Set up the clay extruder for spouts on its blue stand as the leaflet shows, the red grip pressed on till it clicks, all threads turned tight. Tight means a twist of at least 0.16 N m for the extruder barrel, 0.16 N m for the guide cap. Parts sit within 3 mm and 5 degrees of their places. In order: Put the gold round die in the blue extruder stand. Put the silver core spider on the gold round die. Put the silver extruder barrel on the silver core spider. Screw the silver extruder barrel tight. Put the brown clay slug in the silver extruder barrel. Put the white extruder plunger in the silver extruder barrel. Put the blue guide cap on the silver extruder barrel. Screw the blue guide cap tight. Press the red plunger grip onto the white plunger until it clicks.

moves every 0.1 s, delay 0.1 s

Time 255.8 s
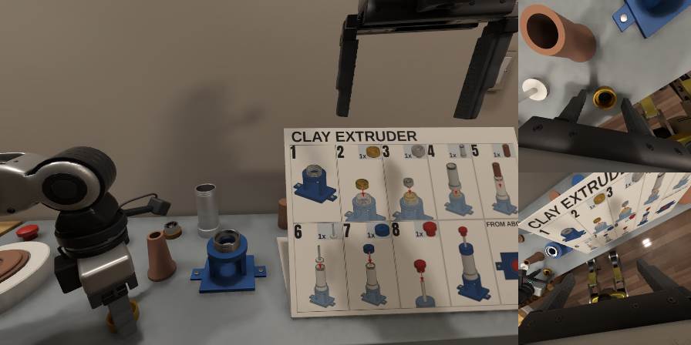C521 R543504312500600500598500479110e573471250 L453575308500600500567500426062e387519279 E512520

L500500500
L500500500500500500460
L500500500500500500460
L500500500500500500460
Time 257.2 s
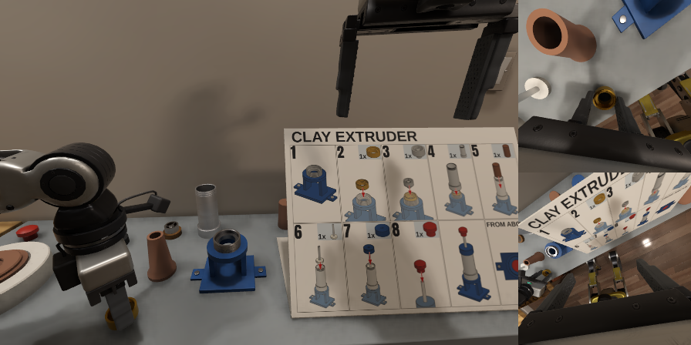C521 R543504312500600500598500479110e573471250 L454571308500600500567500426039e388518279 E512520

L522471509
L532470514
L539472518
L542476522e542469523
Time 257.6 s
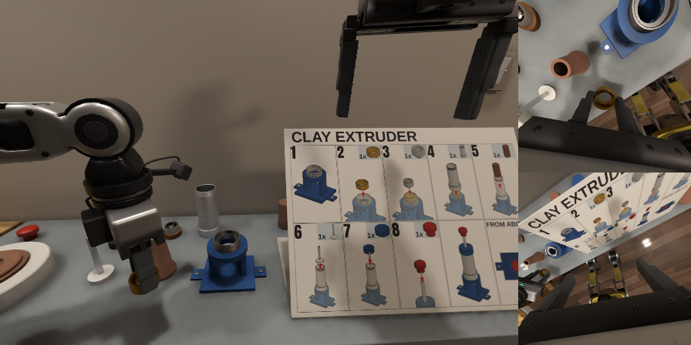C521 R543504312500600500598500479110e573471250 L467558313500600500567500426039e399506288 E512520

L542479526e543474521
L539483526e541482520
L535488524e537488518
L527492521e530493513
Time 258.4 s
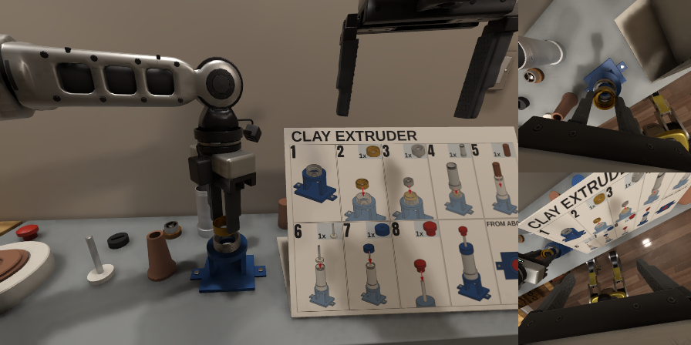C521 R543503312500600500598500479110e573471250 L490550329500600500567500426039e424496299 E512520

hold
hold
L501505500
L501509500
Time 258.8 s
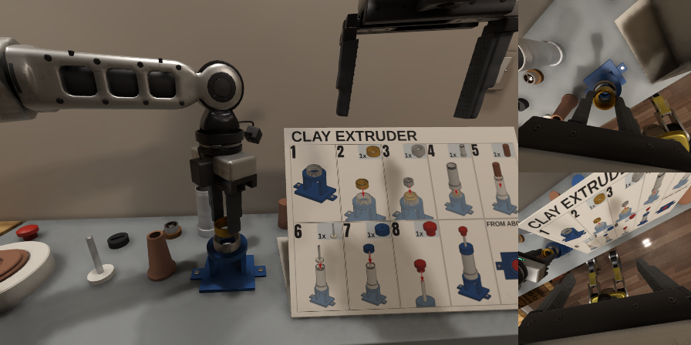C521 R543503312500600500598500479110e573471250 L490551329500600500567500426039e424496299 E512520

L500510500
L500508501
L500506500
L500506500
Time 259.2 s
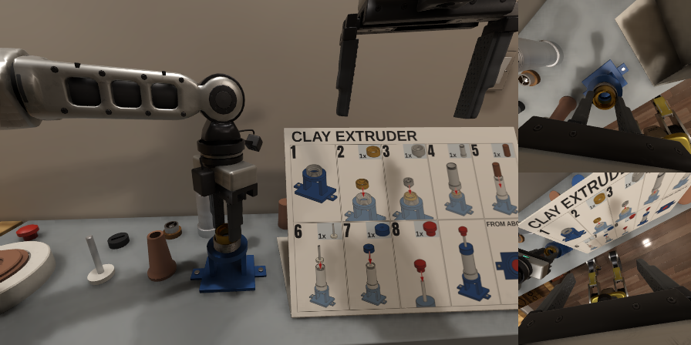C521 R543503312500600500598500479110e573471251 L490554329500600500567500426039e424498301 E512520

hold
L500501500
hold
hold
L500501500500500501515
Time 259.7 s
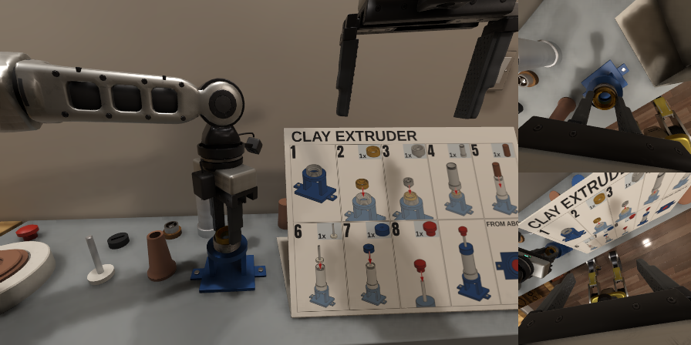C521 R543503312500600500598500479110e573471250 L490555329500600500567500426039e424498301 E512520

hold
L500501501500500500500
hold
L500495500
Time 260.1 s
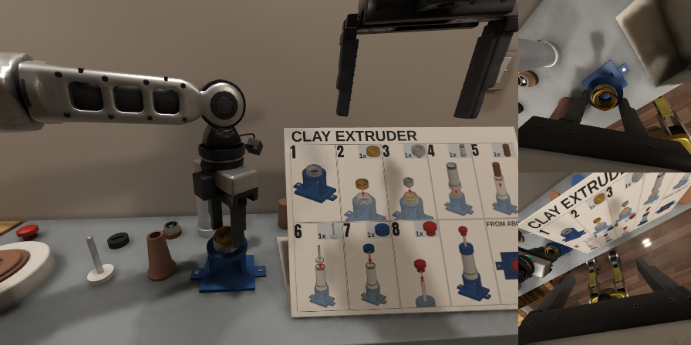C521 R543503312500600500598500479110e573471250 L490556329500600500567500426054e424498301 E512520

L500488500
L497485502
L490488507500499500500
L479493515500497500500e489500495
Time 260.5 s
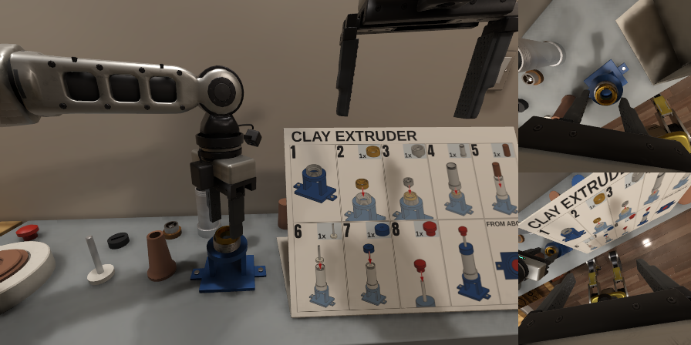C521 R543503312500600500598500479110e573471250 L488551331500600500568500426054e423497300 E512520

L466497523e483505495
L459503529500498500500e480511497
L455512532500498500500e480515498
L455517534500498500500e483516500
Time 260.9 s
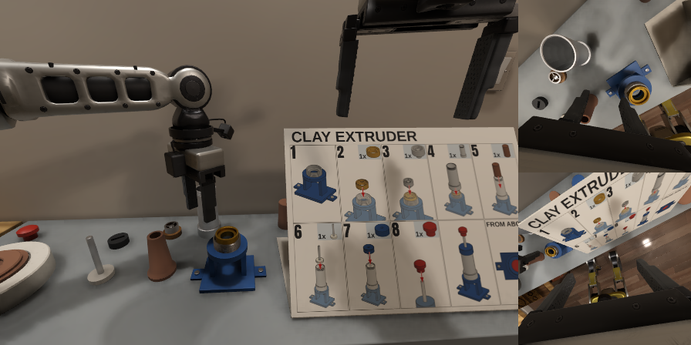C521 R543504312500600500598500479110e573471250 L472552343500600500570500429054e415502298 E512520

L457518535e488516502
L462519533500499501500e493515504
L468521528e496513505
L478521520
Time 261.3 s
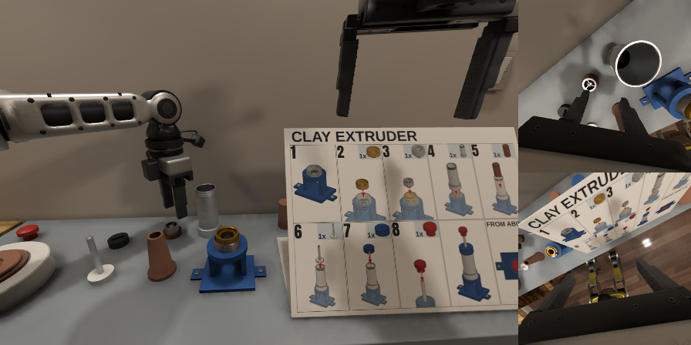C521 R543504312500600500598500479110e573471250 L455561357500600499571499430054e411508300 E512520

L488519511501499500500
L496514504
L499506501
hold
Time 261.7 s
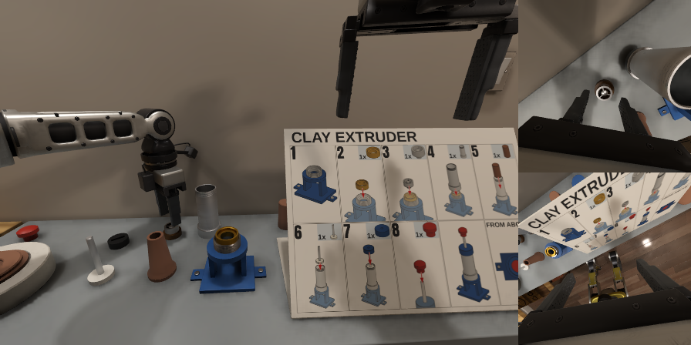C521 R543504312500600500598500479110e573471250 L452567359500600500572500431054e410511300 E512520

hold
L500500500
L500501500
L500508500
L500515500
L500515500
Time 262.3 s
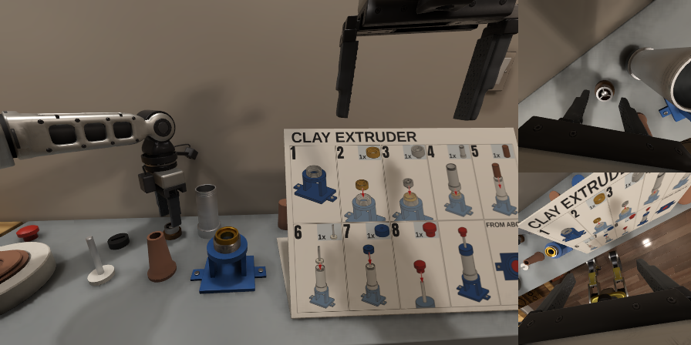C521 R543504312500600500598500479110e573471250 L452569360500600500572500431054e410513301 E512520

L500510500
L500505500
hold
hold
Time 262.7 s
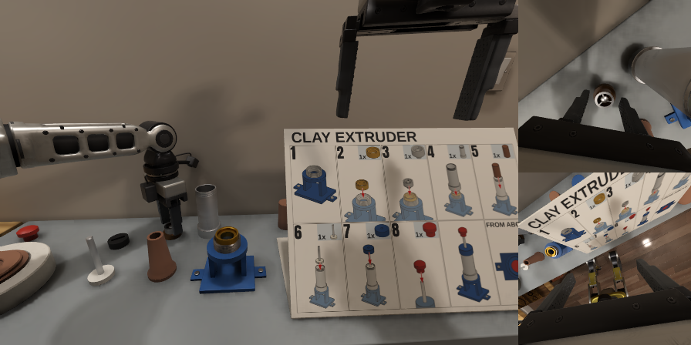C521 R543504312500600500598500479110e573471250 L452573360500600500572500431054e410514301 E512520

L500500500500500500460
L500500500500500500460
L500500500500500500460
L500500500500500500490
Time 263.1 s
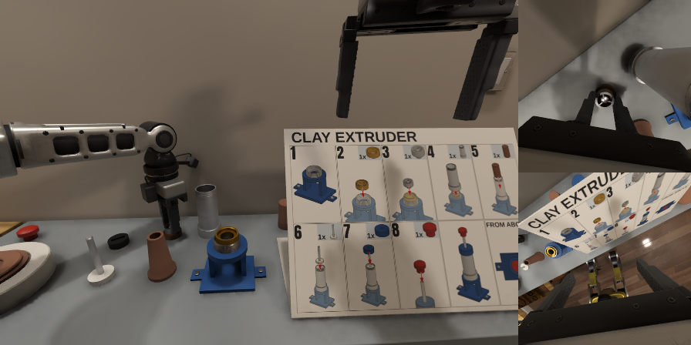C521 R543504312500600500598500479110e573471250 L452573360500600500572500431031e409514301 E512520

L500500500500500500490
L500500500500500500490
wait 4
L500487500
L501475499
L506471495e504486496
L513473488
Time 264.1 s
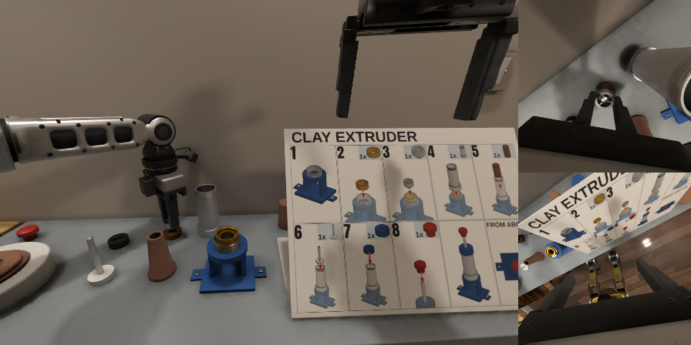C521 R543504312500600500598500479110e573472250 L452566359500600500572500431032e410511300 E512520

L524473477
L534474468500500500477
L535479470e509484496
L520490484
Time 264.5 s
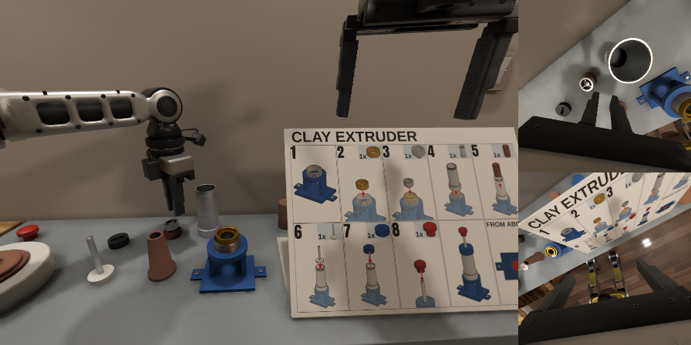C521 R543504312500600500598500479110e573472250 L464555348500600501572501430000e413504298 E512520

hold
hold
L492505506500500500540
L484510513500500500540
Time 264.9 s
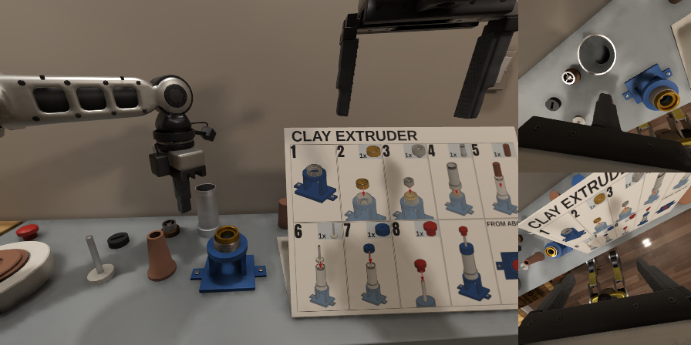C521 R543503312500600500598500479110e573471250 L466553346500600500572501430000e413503298 E512520

L476516521500500500538
L472519525500500500500
L473520524
L477517520
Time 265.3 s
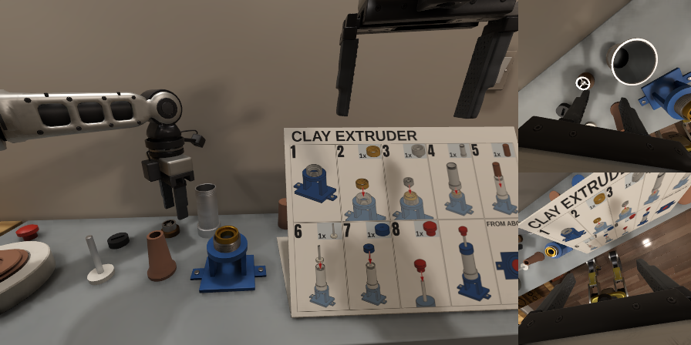C521 R543503312500600500598500479110e573471250 L456560356500600500572500431053e410509300 E512520

L484514514500500500500e500505503
L491511509
L496507504
hold
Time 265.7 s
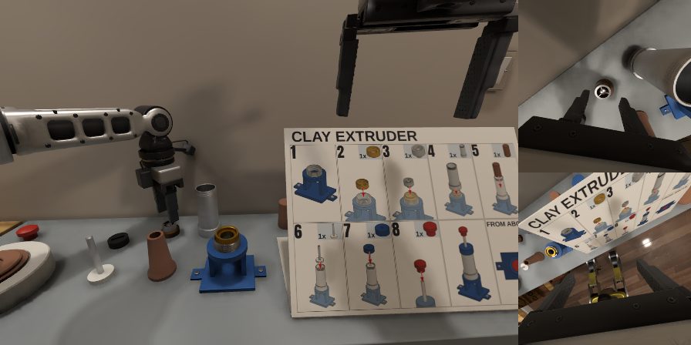C521 R543504312500600500598500479110e573471250 L450566361500600500572500430053e410511301 E512520

hold
hold
hold
L500508500
L500515501
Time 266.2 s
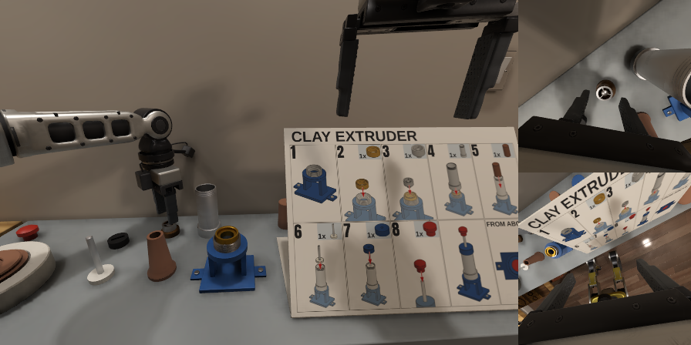C521 R543504312500600500598500479110e573471250 L449567361500600500572500430053e410512301 E512520

L500515501
L500510500
L500505499
L500502500
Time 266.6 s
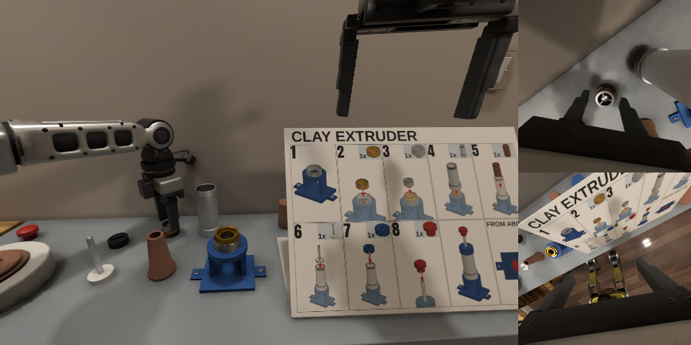C521 R543504312500600500598500479110e573471250 L449572361500600500572500430053e410514301 E512520

hold
L500500500500500500460
L500500500500500500460
L500500500500500500467
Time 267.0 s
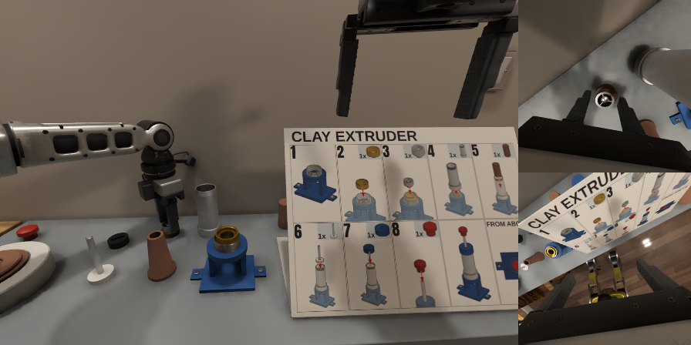C521 R543504312500600500598500479110e573471250 L449572361500600500572500430031e410514301 E512520

hold
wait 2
L500489500
L501480499
L504478497
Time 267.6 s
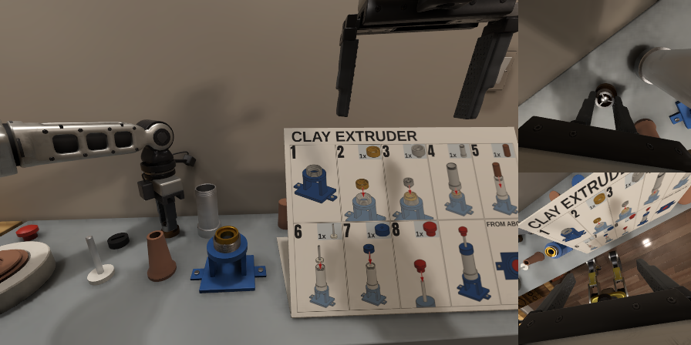C521 R543504312500600500598500479110e573471250 L449569361500600500572500431031e410513301 E512520

L507481493
L516480485e502487495
L525477477e503484493
L532475470e505484494
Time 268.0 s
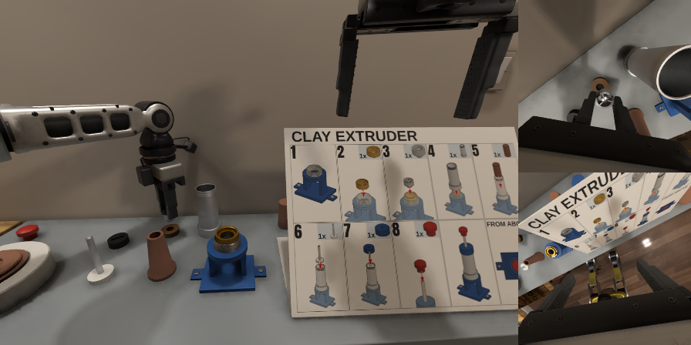C521 R543504312500600500598500479110e573472250 L455561356500600500572500430031e411507299 E512520

L537476467e508484496
L542478467e513483498
L544481468e517483500
L542484470e519484501
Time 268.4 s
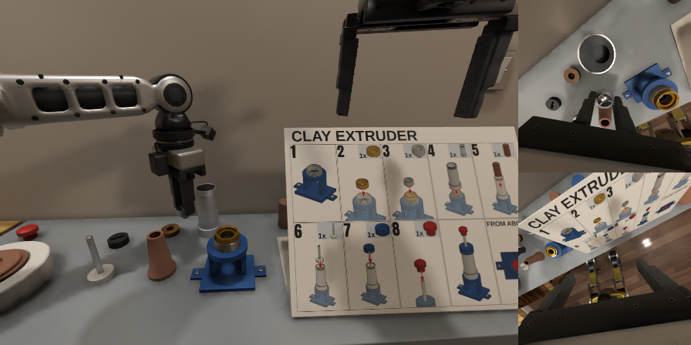C521 R543503312500600500598500479110e573471250 L469551344500600500572501430031e414502298 E512520

L539486473e520485501
L532490478e518488500
L524494483
L515500489
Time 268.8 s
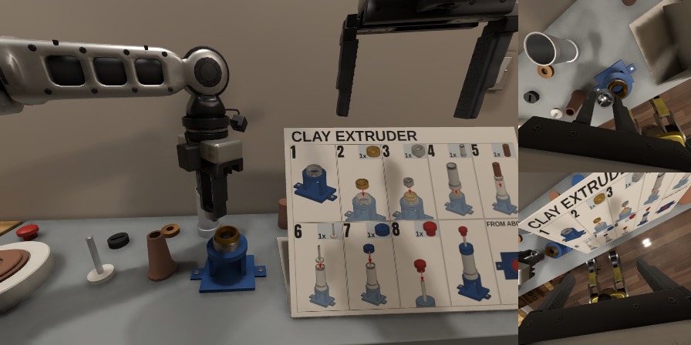C521 R543503312500600500598500479110e573471250 L486545332499600500572501431031e422495298 E512520

L508504495
L503504498
hold
hold
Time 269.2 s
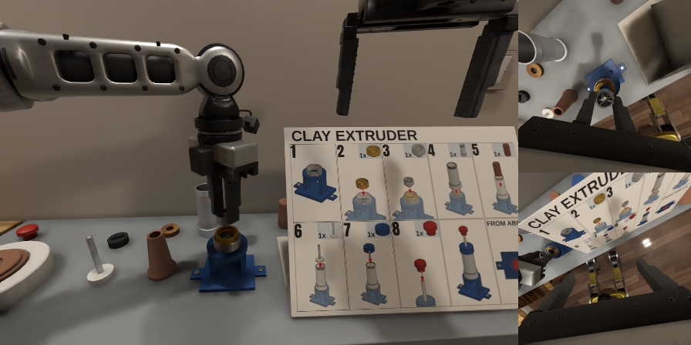C521 R543503312500600500598500479110e573471250 L490546329500600500572500431031e425494298 E512520

hold
L500504501
L500509501
L500511500
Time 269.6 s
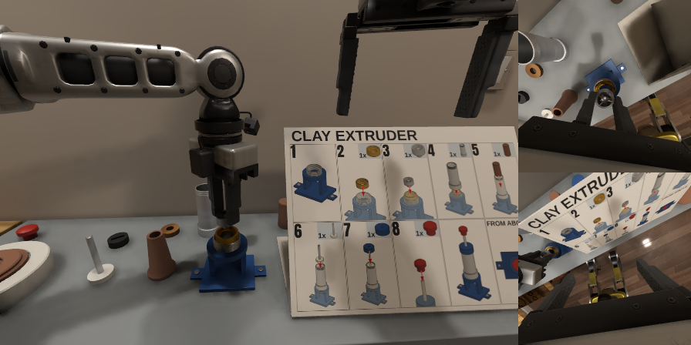C521 R543503312500600500598500479110e573471250 L490548329500600500572500430031e425495299 E512520

L500510500
L500508500
L500507500
L500506500
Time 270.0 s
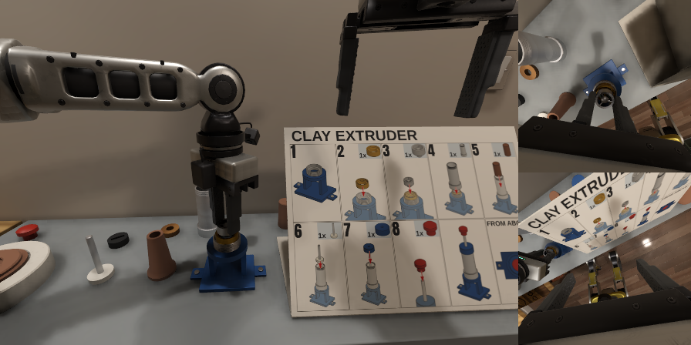C521 R543503312500600500598500479110e573471250 L490552329500600500572500430031e424497300 E512520

L500505500
L500503500
hold
hold
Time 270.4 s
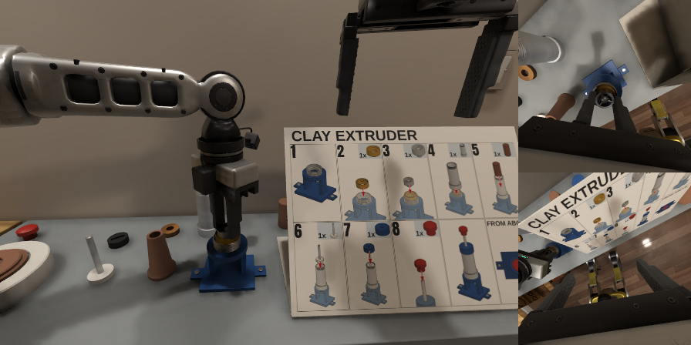C521 R543503312500600500598500479110e573471250 L490553329500600500572500430031e424497300 E512520

L500500500500500500539
hold
hold
hold
L500496500
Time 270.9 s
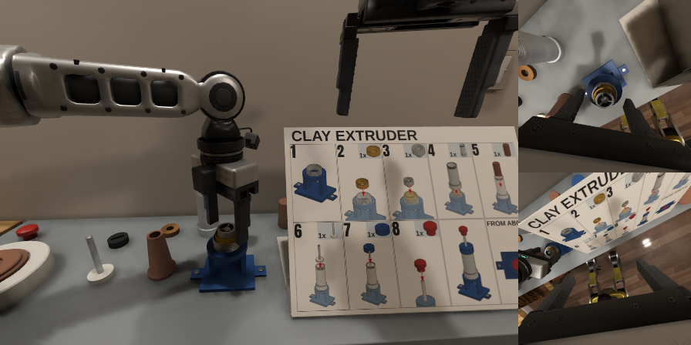C521 R543503312500600500598500479110e573471250 L490553329500600500572500431070e424497300 E512520

L500487500
L498482504500498500500e502492495
L495483510500494500500
L490486520500489500500
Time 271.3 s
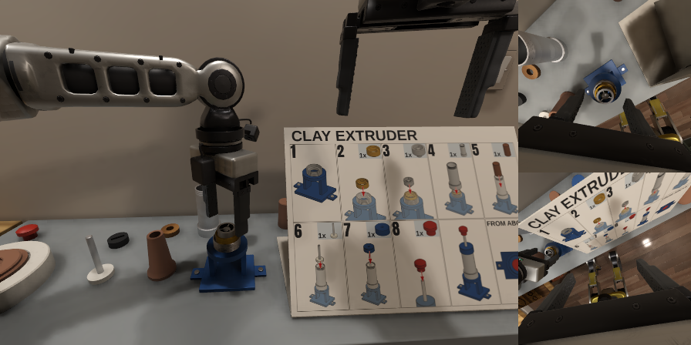C521 R543503312500600500598500479110e573471250 L489548330500600500574500432070e425495299 E512520

L484488533500485500500
L478491542500484500500
L476495547500485500500
L478497545500487500500e511505508
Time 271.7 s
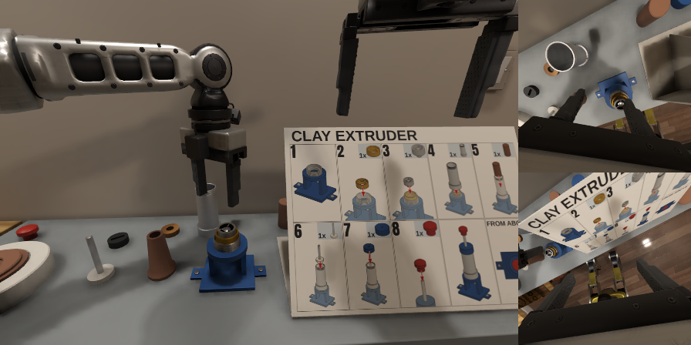C521 R543503312500600500598500479110e573471250 L482543345500600500586499450070e427497301 E512520

L481498539501488500500
L485500530501491501500
L490503520500494501500
L495504511
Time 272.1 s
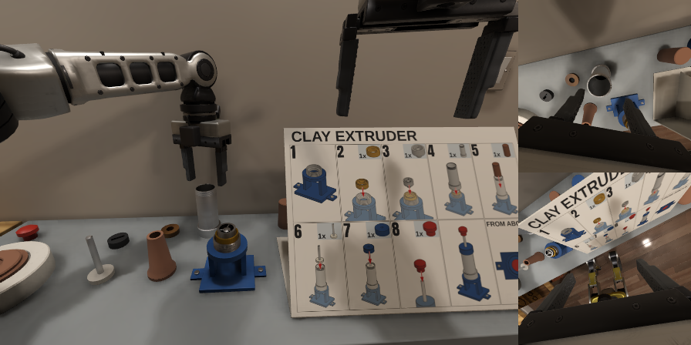C521 R543503312500600500598500479110e573471250 L474543361500600499593500464070e432500305 E512520

L498502505501499500500
hold
hold
L500510500
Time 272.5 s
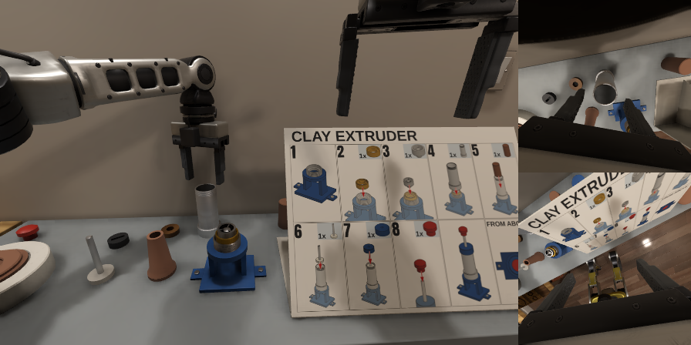C521 R543503312500600500598500479110e573471250 L473544363500600500594500466070e432500305 E512520

L500520499
L500526499
L501525500e495506502
L501519500e497504501
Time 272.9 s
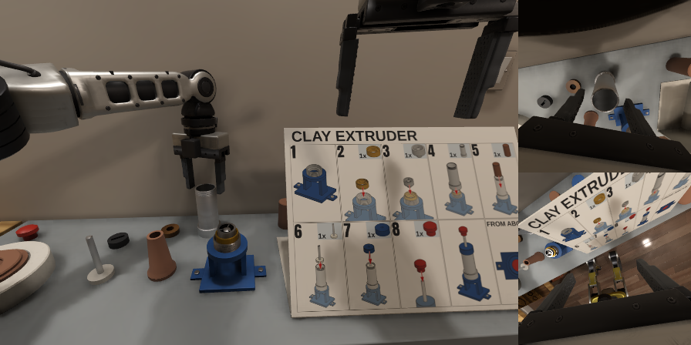C521 R543503312500600500598500479110e573471250 L474552363500600500594500466070e429503306 E512520

L500512500e498503500
hold
L500501500
hold
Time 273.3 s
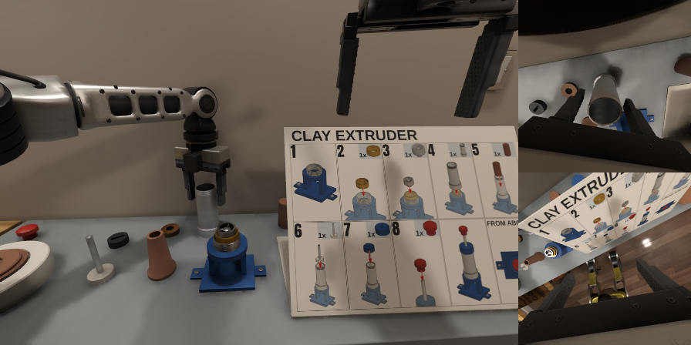C521 R543503312500600500598500479110e573471250 L473556363500600500594500466070e429504306 E512520

L500500500500500500460
L500500500500500500460
L500500500500500500460
L500500500500500500490
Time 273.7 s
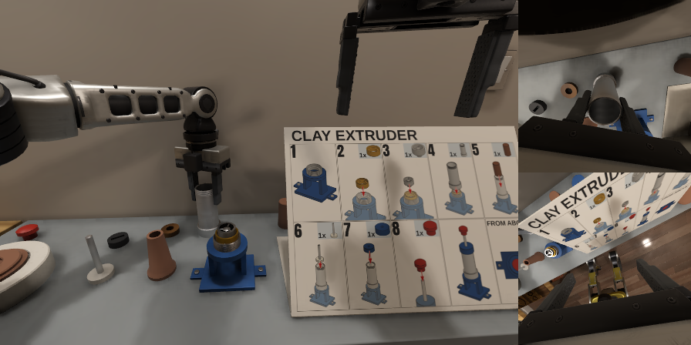C521 R543503312500600500598500479110e573471250 L474556363500600500594500466047e429504306 E512520

L500500500500500500490
L500500500500500500490
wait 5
L501488499
L502474497
L507463487500499500500
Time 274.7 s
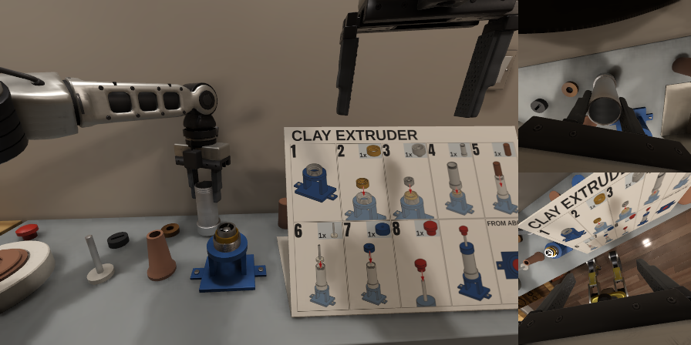C521 R543503312500600500598500479110e573471250 L474551362500600500594500466047e430502305 E512520

L512460476
L518460465e499477484
L521464458e498476482
L522470455500499500500e498479482
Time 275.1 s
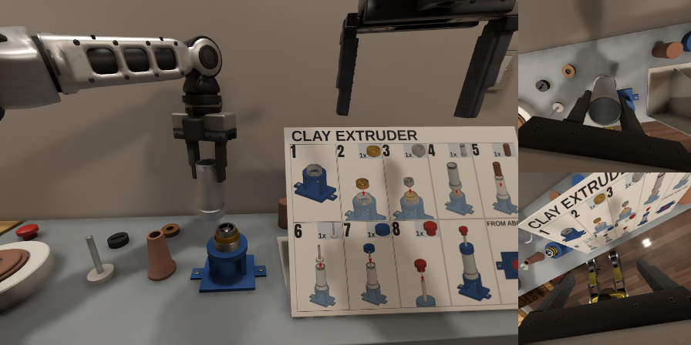C521 R543503312500600500598500479110e573471250 L481535348500600500594500466047e429493299 E512520

L521476455e499483484
L518482462e500486487
L515488471
L509497482
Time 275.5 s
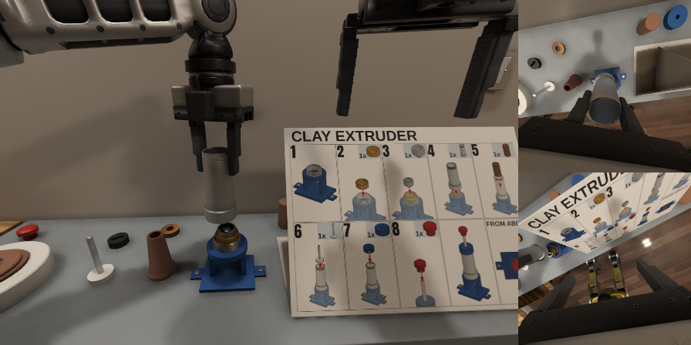C521 R543503312500600500598500479110e573471250 L489527332500600500594500467047e429487294 E512520

L505503491
L502503497
hold
L500500500
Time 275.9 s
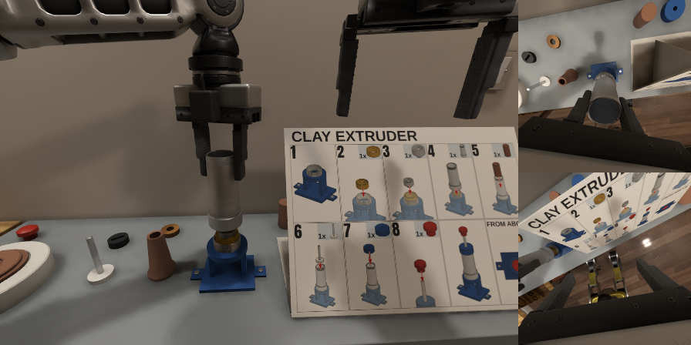C521 R543504312500600500598500479110e573471250 L490528329500600500594500467047e429487293 E512520

hold
L500501500
L500505500
L500510501
L500513501
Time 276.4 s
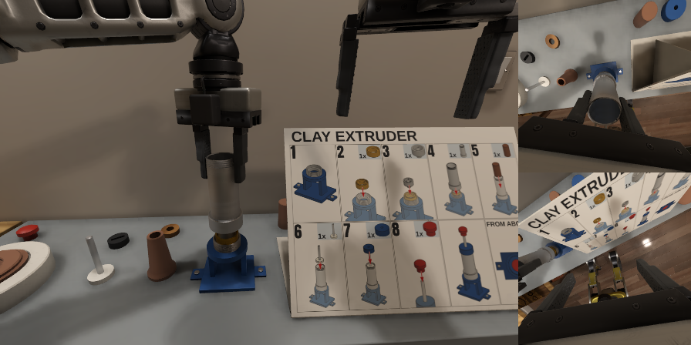C521 R543503312500600500598500479110e573471250 L490530329500600500594500467047e428488294 E512520

L500512500
L500511499
L500510500
L500509500
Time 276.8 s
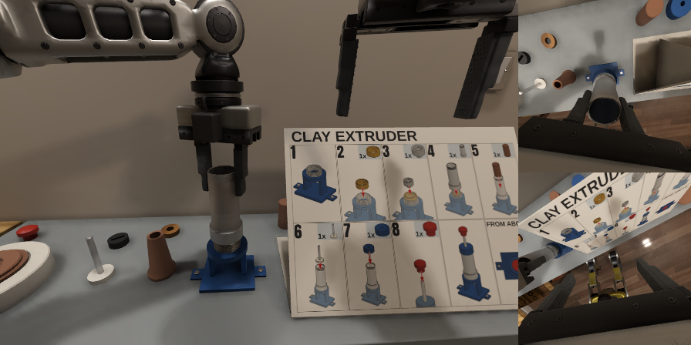C521 R543503312500600500598500479110e573471250 L490535329500600500594500467047e427489295 E512520

L500506500
L500503500
hold
hold
L500501500500523500500e499503502
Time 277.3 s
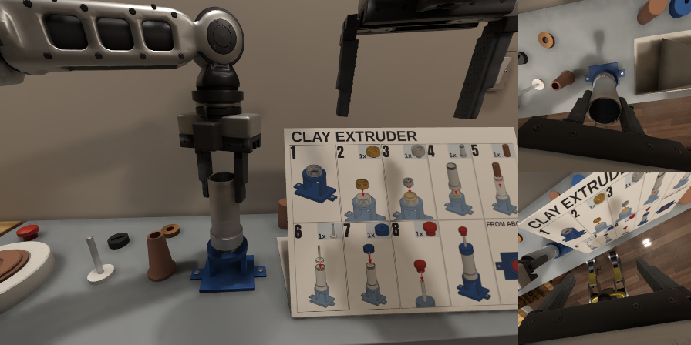C521 R543504312500600500598500479110e573471250 L490537329500600500595500467047e427490295 E512520

L500501500500547500500
L500501501500557500500e497511508
L500501501500557500500
L500501501500557500500
